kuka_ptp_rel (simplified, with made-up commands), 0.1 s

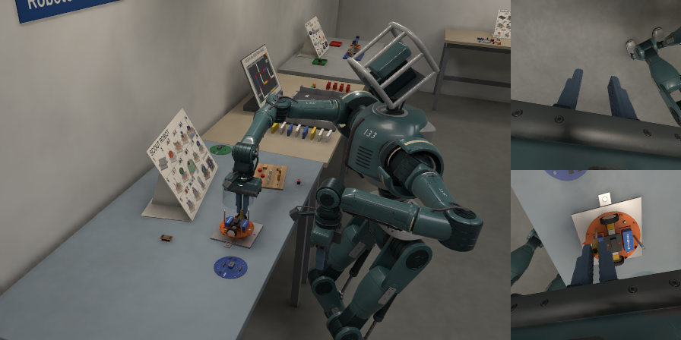R joints 98 1 -104 64 -77 81 2, 517 39 974, 1 0 -100, 86 -51 1, 9. L joints 118 83 -112 118 -84 94 -2, 358 379 1022, -1 0 -100, -60 -80 1, 37. Torso joints 413. Base. Camera 744 1304 1819, -18 -86 -48, -98 19 4

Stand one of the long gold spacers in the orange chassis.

R: PTP_REL {A1 -0.11, A2 0.06, A3 -0.06, A4 -0.01, A5 -0.07, A6 -0.09, A7 -0.07}
R: GRIP(0.0)
